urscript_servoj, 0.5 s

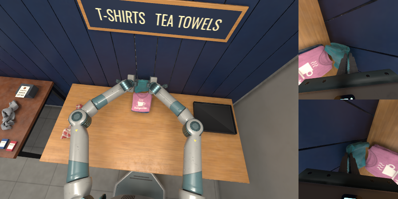R joints 90 9 -90 58 -119 52 -36, 928 15 1015, 69 22 -69, -71 0 -71, 7. L joints 90 23 -90 68 -118 52 141, 925 122 1018, 69 -17 -70, 71 1 70, 8. Torso joints 683. Base. Camera 254 -19 1970, 47 2 -88, 11 -99 4
servoj([1.5729, 0.1569, -1.5734, 1.0127, -2.0732, 0.9037, -0.6288]) # right
rq_move(242) # right
servoj([1.5772, 0.4044, -1.5683, 1.1833, -2.0542, 0.9131, 2.4594]) # left
rq_move(240) # left
set_torso([0.683])
set_base([0.000, 0.000, 0.0000])

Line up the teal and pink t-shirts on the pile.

servoj([1.5588, 0.2200, -1.5959, 1.1919, -2.1621, 0.9405, -0.4858]) # right
servoj([1.5572, 0.4655, -1.5783, 1.3427, -2.1399, 0.9428, 2.5813]) # left
rq_move(245) # left
set_base([0.000, 0.000, 0.0002])
